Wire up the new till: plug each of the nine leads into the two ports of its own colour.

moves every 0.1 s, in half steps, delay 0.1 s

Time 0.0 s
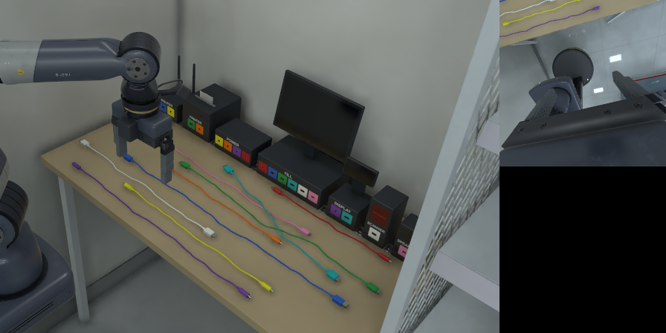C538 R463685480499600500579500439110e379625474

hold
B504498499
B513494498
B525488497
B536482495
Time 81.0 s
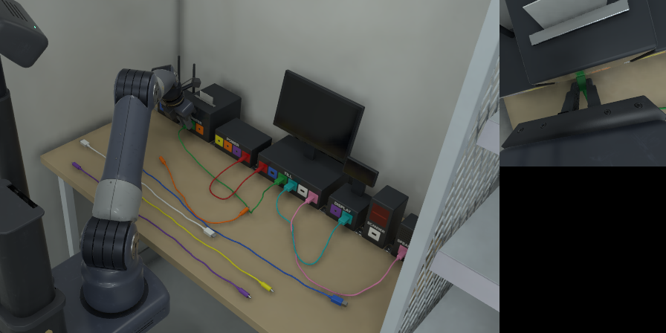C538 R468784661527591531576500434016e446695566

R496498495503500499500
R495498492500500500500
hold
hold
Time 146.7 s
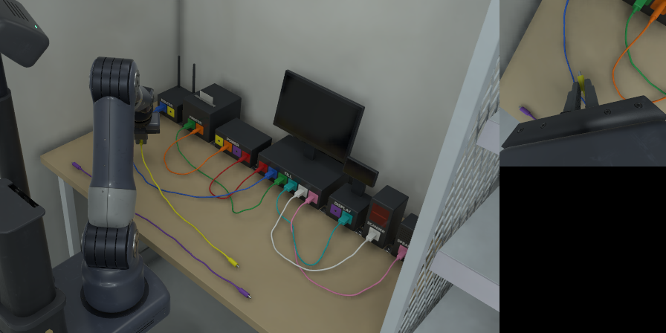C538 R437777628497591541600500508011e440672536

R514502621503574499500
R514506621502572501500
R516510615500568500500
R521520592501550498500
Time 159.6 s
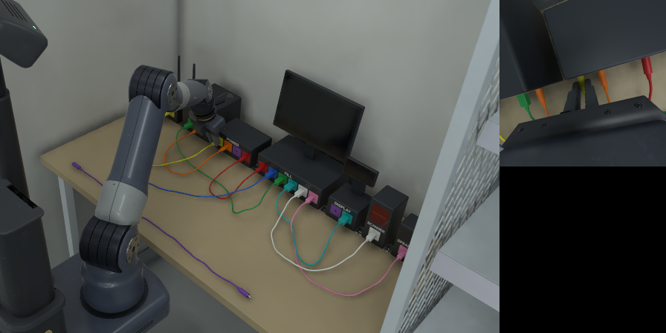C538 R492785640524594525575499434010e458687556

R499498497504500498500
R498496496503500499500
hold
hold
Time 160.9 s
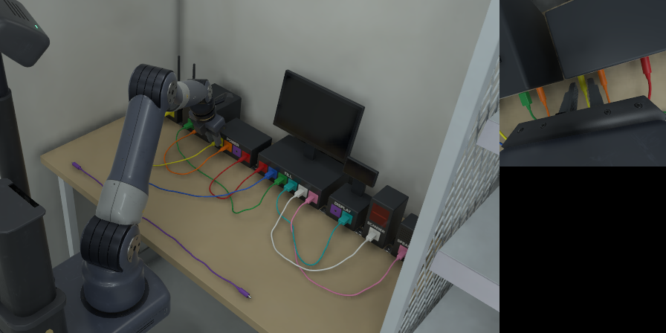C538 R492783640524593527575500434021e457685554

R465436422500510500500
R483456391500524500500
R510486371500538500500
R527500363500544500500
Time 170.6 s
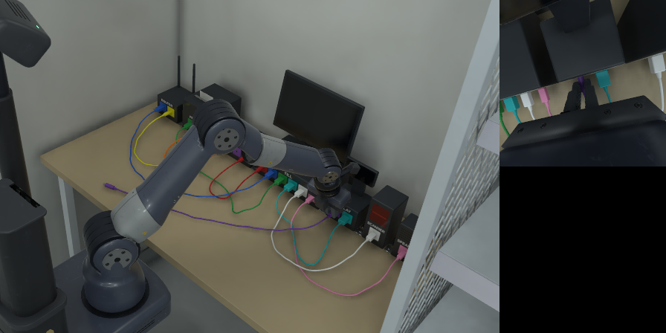C538 R578785567525593528575500434010e497687521

hold
hold
R497496501
hold
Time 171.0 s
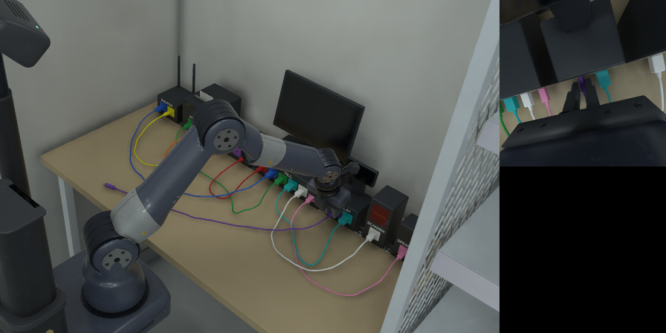C538 R578785567525593528575500434017e497687521

hold
R499496497
R494478491
R481454481
R456438464500496500500
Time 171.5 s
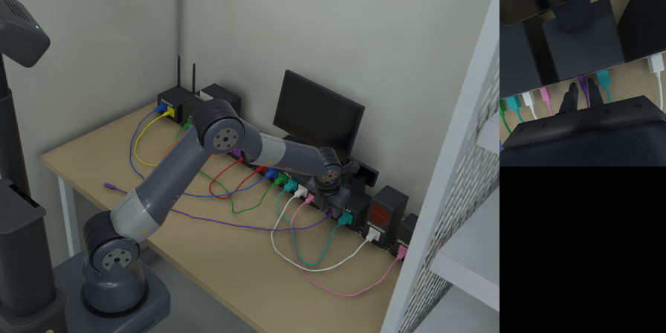C538 R577781566525593528575500434021e494684519

R430436457500490500500
R397456479500474500500
R373484508499458502500
R364500526499452502500
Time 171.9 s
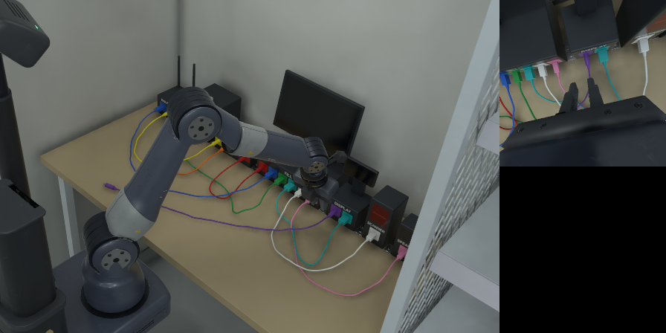C538 R563771560522593531581500442021e482675514

R362504529500450500500
R359504530500448500500
R359504530499448502500
R357504529499448502500
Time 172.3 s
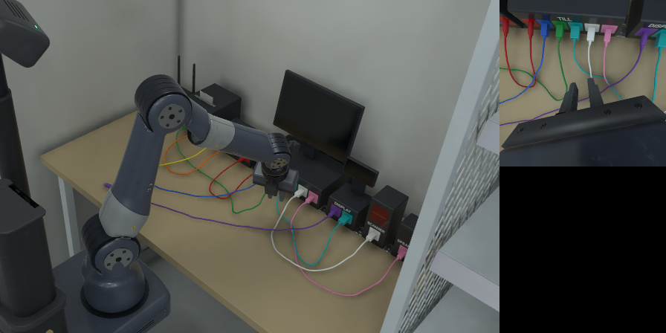C538 R534771565510593536597499474021e467668511

R360502528499448502500
R360502528501448503500
R360504528501448503500
R358504527500448500500
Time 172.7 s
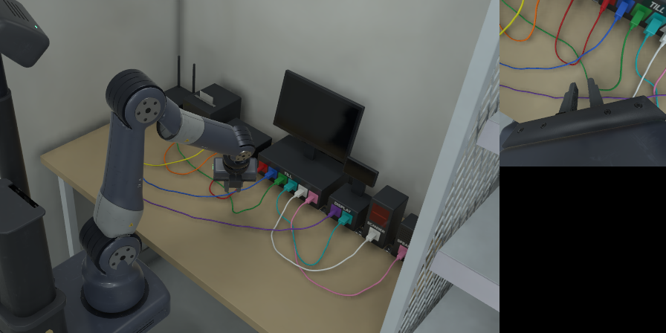C538 R503772571496593536599500512021e454664508

R359502526500448500500
R359502526501448503500
R361504527501448503500
R358504527499448502500
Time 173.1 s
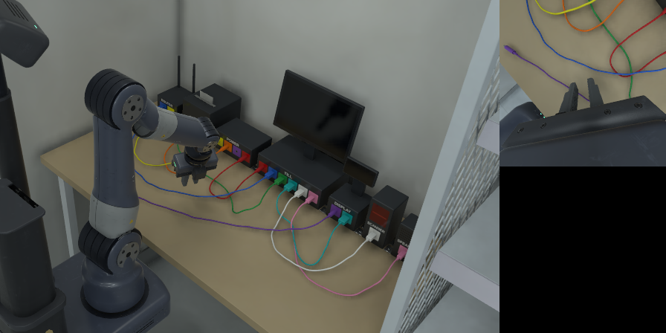C538 R470773577481593531585500552021e445663505

R359502526499448502500
R362502525501448503500
R368504524501452503500
R386512521502460501500
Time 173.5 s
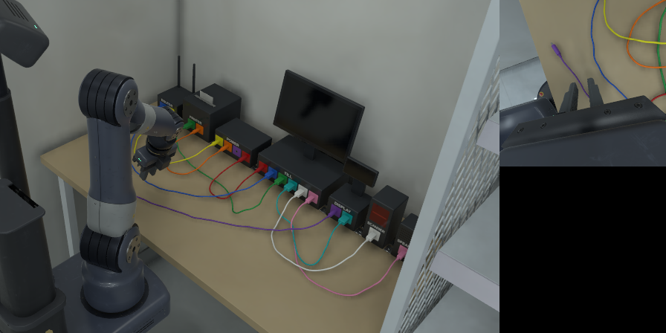C538 R444773581472593523564500577021e443663507

R413524517502470501500
R446532513501484503500
R475532510499494502500
R492520505
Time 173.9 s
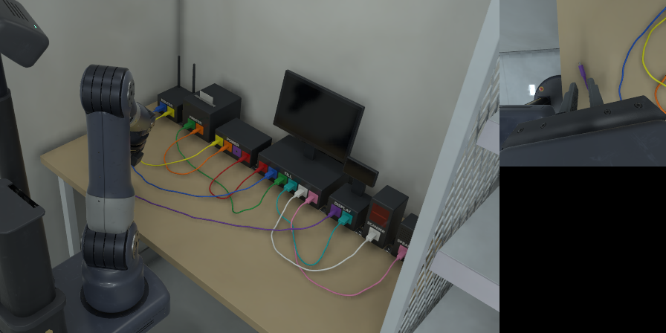C538 R425778585467593516545500589021e441664515

R496506502
hold
hold
hold
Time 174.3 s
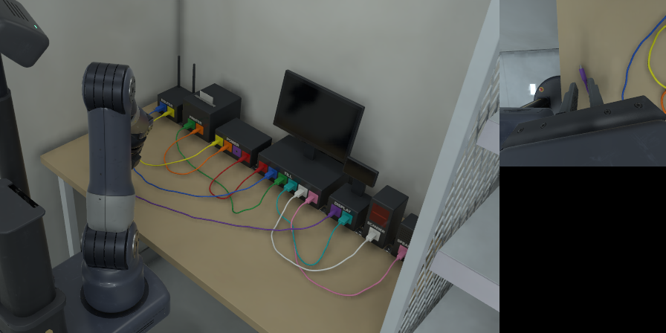C538 R423781586467593516545501590021e441665518

hold
hold
R503500499
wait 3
R497514501
R493528503502498501500
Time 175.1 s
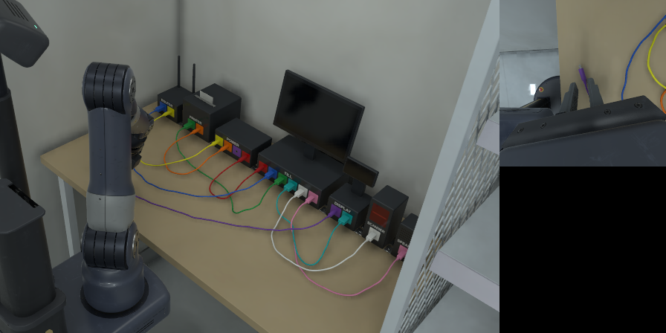C538 R424781586467593516545501589021e441665518

R490538505502496501500
R487540506
R488536504500498500500
R492526502500500500479
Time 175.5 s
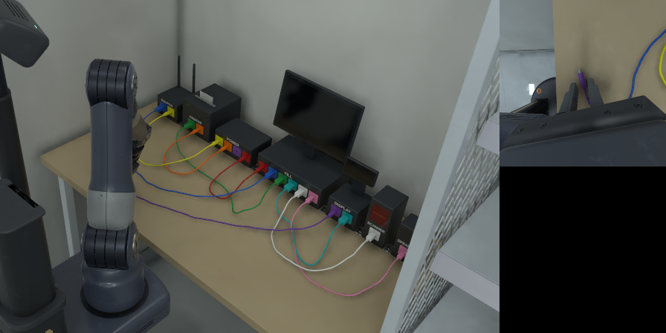C538 R421790587466593516543500590021e440668527

R496514502500500500500
R500504500
hold
hold
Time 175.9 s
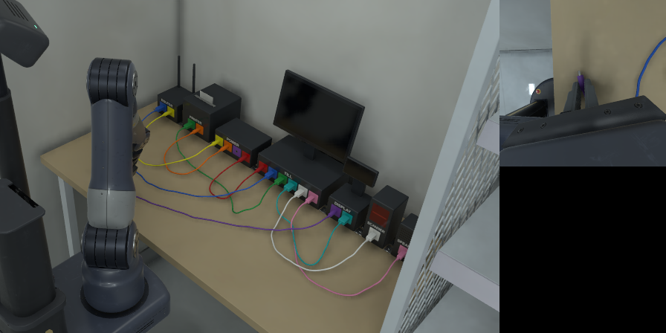C538 R420792587466593515543500590010e440669529

hold
R501478498
R507454500500502500500
R529440507500518500500
R555440519500536500500
R580454531500554500500
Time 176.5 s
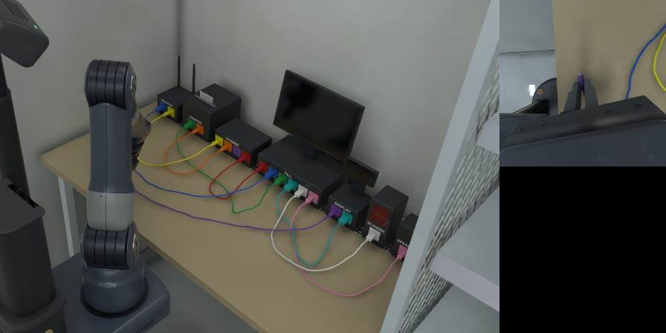C538 R423784588467593517547500588010e441666522

R596476539500566500500
R604488541500572500500
R607490541500574500500
R605492540501574498500
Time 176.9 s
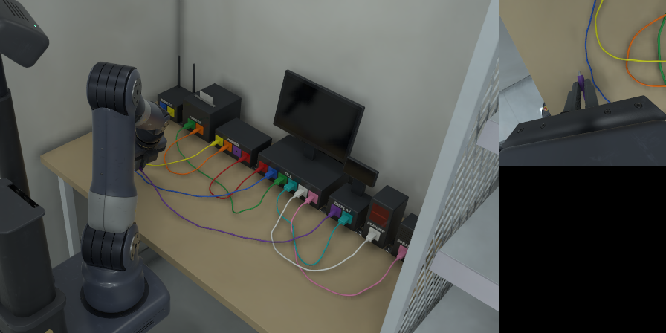C538 R442778596478593530582501557010e444665518

R605494540501574498500
R606496538500574500500
R609500537500574500500
R608502536501574498500
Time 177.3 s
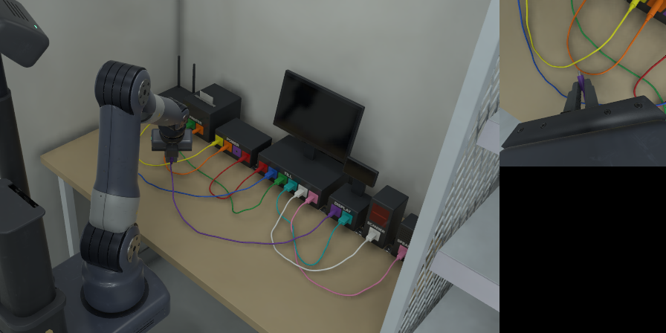C538 R465776605497593537600501506010e448666522

R608504536501574498500
R605508537501572498500
R599512538500566500500
R580520538500546500500
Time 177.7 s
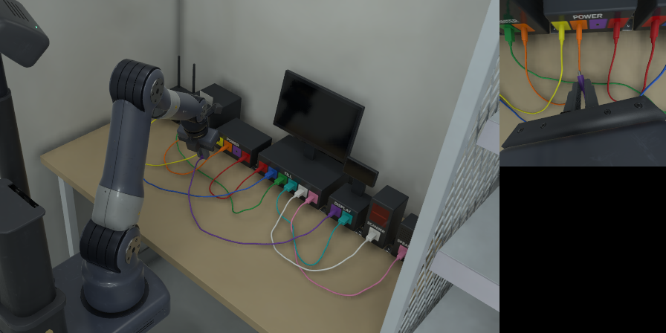C538 R490777614519593532586501448010e455672534

R560528536499526497500
R538530529
R525526524
R511514512502500501500
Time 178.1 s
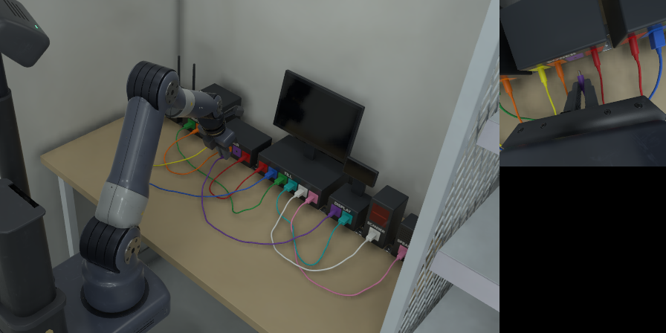C538 R501783621525593528575500434010e460677542

R502504504
hold
hold
hold
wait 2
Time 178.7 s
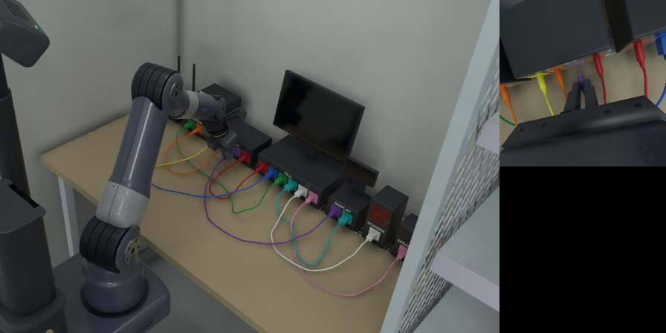C538 R503785623524593528575500434010e461679544

R499498497
hold
R499498497
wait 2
R506498506
R512496515499500497500
R514498516
R513498513501500498500
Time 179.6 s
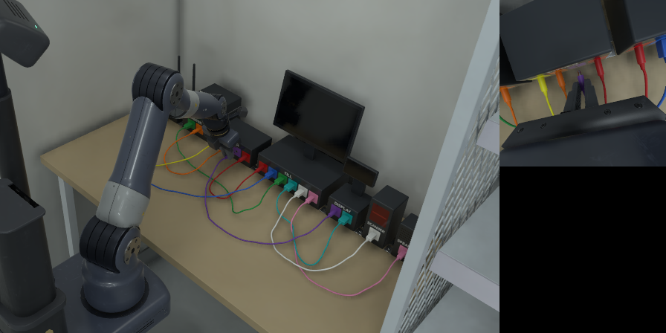C538 R504784625525593528575499434010e462680546

R514498511503500499500
R515498514
R517498518504500498500
R520498520505500496500
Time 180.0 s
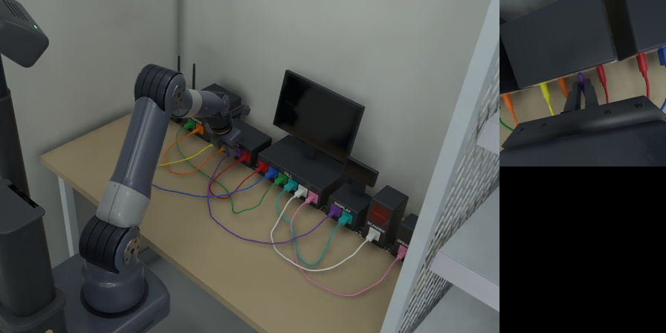C538 R506785627524593527575499434010e463682548

R519498519
R513498513
R505496503504500498500
R496496495
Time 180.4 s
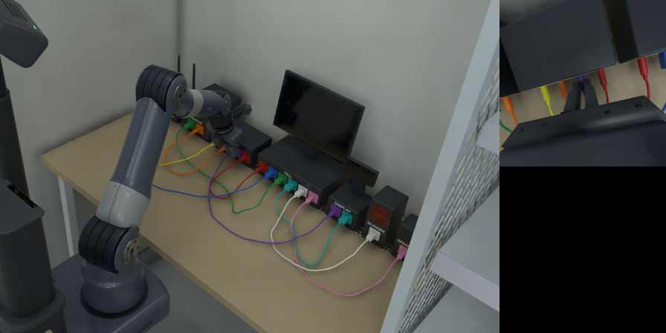C538 R506785628524593527575499434010e464682548

R495496492501500498500
hold
hold
R501496498
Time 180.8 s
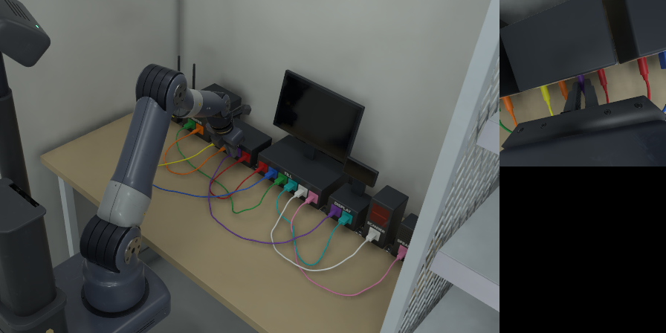C538 R506785628525593528576499434010e463682547

R505496503500500500511
R507496504
hold
hold
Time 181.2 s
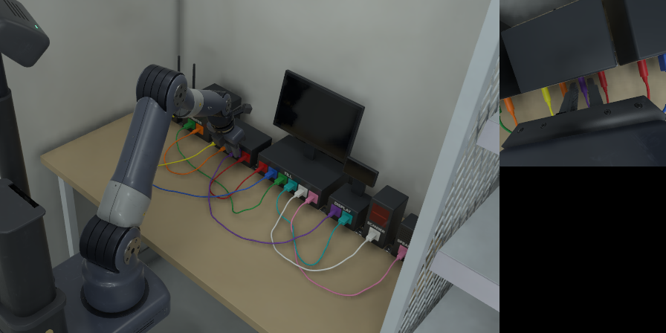C538 R507784628525593528576499434021e464682548

R498496496
R492480490
R483462482
R471444464
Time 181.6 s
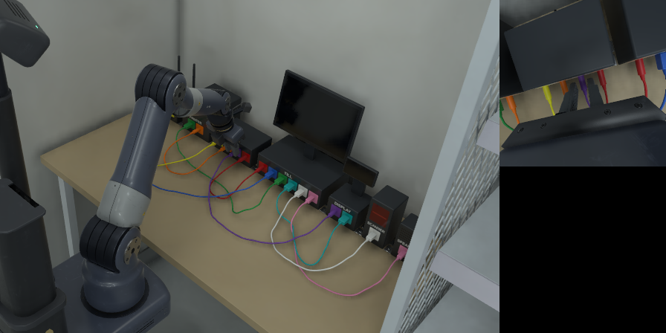C538 R506782627525593528576499434021e463681547

R457434448500500500523
R442432431
R432438420499500502540
R429442418499500502540
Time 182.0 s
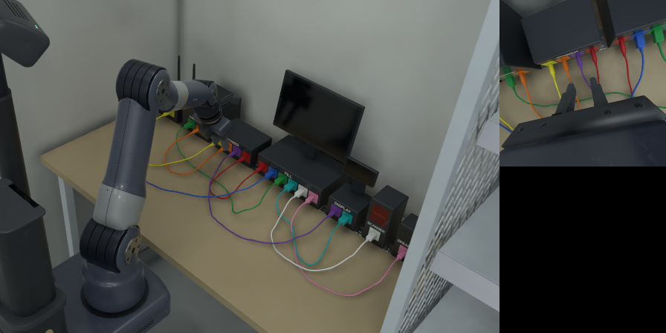C538 R496768615525593528576499435035e455672534

R427444417499500502540
R431450419499500502540
R438454426500500500540
R452464445500500500540
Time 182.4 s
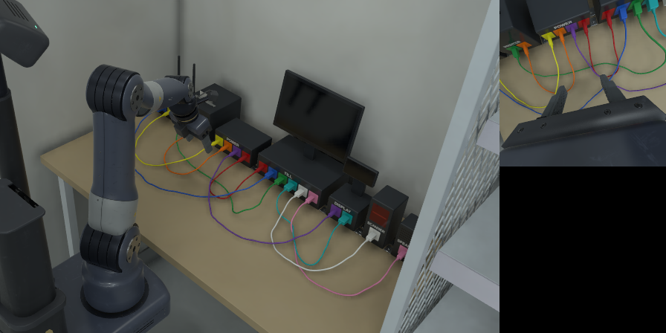C538 R479756596525593528576500435075e443663507

R467474462499500502535
R486488481
hold
R500500500
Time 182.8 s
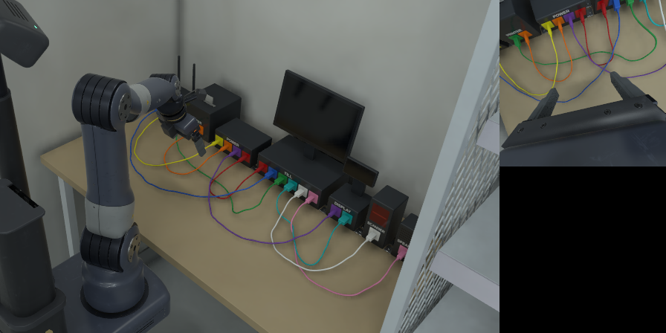C538 R475752591525593528576500435107e441663501

hold
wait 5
R503500499
hold
hold
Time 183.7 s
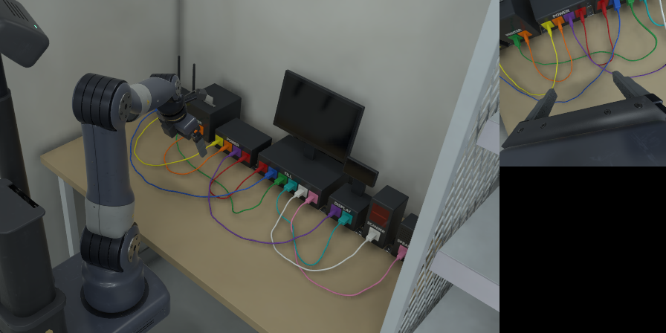C538 R475753592524593528576500435110e441663501

hold
hold
hold
hold
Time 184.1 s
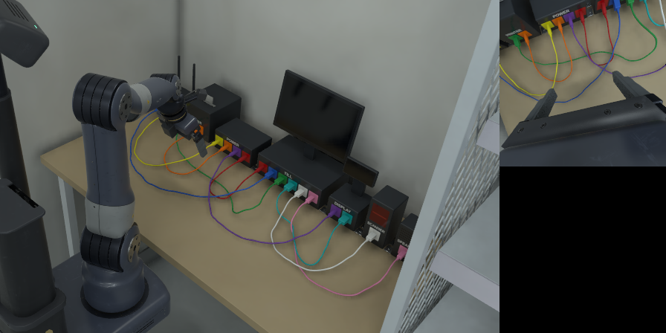C538 R475753592524593528576500435110e441663501

hold
hold
hold
hold
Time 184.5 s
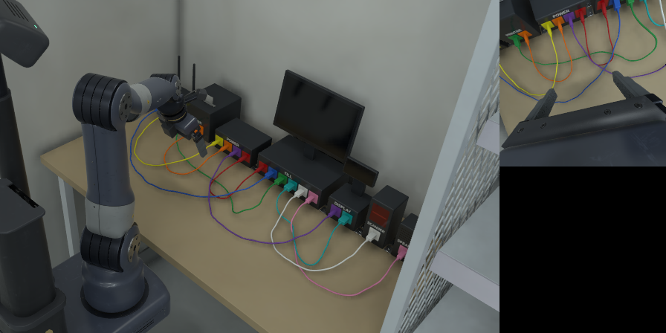C538 R475753592524593528576500435110e441663501

done
